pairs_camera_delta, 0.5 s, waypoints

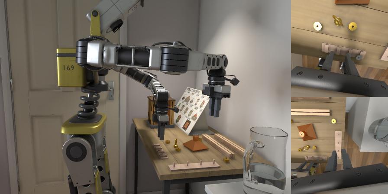R 284 68 851, -2 99 15, 42 14 -90, 16. L 78 200 1046, -2 99 15, 16 15 -98, 33. Base. Camera 1199, 2 -99 -14

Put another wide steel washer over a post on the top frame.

R: position x=+0 y=+0 z=+0 rotation rx=+0.1 ry=+0.0 rz=+0.0 | L: position x=-11 y=+26 z=-38 rotation rx=-0.1 ry=-1.6 rz=+0.0 | base forward=+0 left=+0 turn_left=+0.0
